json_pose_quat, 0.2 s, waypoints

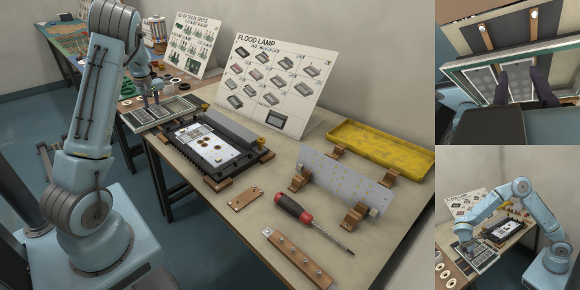R 411 379 50, 0 0 -100, 100 -1 0, 35. Base. Camera 99 -479 499, 48 63 -61, 78 -63 -3
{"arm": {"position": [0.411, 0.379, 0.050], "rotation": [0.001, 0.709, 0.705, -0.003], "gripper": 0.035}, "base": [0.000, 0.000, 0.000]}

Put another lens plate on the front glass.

{"arm": {"position": [0.411, 0.379, 0.047], "rotation": [0.001, 0.710, 0.704, -0.002], "gripper": 0.000}}
